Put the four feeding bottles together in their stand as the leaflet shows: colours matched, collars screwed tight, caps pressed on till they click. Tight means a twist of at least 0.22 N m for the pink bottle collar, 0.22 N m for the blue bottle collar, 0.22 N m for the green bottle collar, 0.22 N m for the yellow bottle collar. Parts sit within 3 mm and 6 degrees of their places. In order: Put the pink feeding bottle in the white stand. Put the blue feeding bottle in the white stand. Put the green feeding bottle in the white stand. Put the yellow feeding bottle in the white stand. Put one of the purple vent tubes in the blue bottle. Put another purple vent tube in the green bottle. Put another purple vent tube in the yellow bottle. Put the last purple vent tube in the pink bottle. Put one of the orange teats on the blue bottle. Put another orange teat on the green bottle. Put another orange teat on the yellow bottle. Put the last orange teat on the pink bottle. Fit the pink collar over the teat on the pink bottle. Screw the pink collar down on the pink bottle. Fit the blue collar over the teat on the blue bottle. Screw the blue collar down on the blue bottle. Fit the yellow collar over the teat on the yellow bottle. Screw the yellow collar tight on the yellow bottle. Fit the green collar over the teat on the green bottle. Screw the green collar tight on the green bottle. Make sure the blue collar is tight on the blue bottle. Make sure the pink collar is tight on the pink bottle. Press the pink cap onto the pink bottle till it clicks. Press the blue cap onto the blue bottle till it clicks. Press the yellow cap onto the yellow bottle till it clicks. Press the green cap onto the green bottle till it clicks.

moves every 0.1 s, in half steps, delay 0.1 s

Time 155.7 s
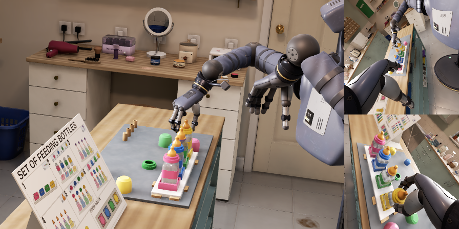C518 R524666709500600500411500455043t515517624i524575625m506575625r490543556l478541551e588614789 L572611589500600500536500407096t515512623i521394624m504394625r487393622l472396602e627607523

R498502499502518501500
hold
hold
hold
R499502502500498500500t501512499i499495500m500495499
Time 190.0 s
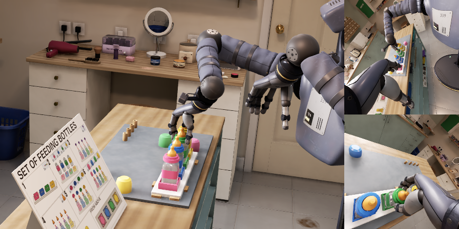C518 R520666688499600499449501586042t511518624i524574625m506575626r490543556l478541551e541593741 L572611589500600500536500407096t515512623i521394624m504394625r487393622l472396602e627607523

R502500501501528498500t508529493m500485496e494494480
hold
R503500502500502500500t511529493m499484495
hold
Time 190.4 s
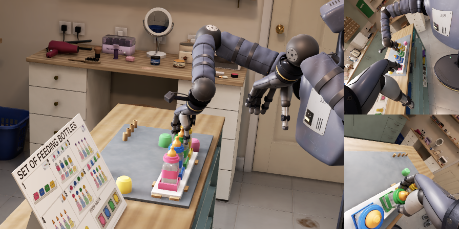C518 R520666688500600500465500594042t510518624i524573625m507576626r490543556l478541551e540592738 L572611589500600500536500407096t515512623i521394624m504394625r487393622l472396602e627607523

Rt511530492
R501502503500504500500
R501502503500528500500e498484482
R501500503500550500500
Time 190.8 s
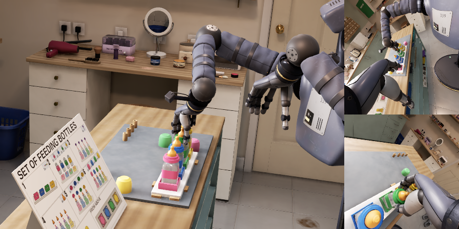C518 R521666688499600500468500595042t512517624i524573625m506575626r490543556l478541551e540591737 L572611589500600500536500407096t515512623i521394624m504394625r487393622l472396602e627607523

R500500500500540500500e496494481
Rt511530492
R502500501500506500500
Rt514530492i497486497
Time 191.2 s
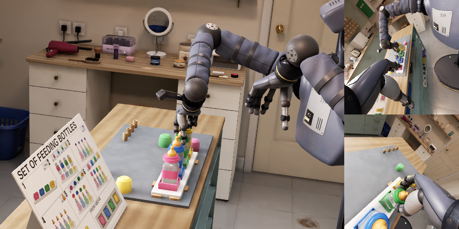C518 R520666688499600500489500599042t511518624i524573625m506576626r490543556l478541551e539590734 L572611589500600500536500407096t515512623i521394624m504394625r487393622l472396602e627607523

R502500501500502500500
R502500501500488500500
R502500501500474500500
R502500501500466500500
